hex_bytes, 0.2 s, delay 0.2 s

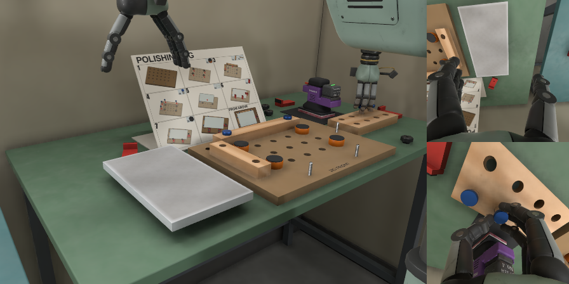R 543 341 1280, -1 100 0, -23 0 -97, 22, tips 0 -15 143, 23 11 144, 0 25 148, -23 10 144. L -130 105 708, 0 100 -1, -89 0 -46, 126, tips 0 76 145, 23 -74 147, 0 -74 147, -23 -74 147. Base. Camera 405, 0 36 93, 100 0 0

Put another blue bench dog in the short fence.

72D95E6748088156AEF0D8008008008008008008008008008008008008077FC7FC800800800000800800800800800800800800800800800800800800800
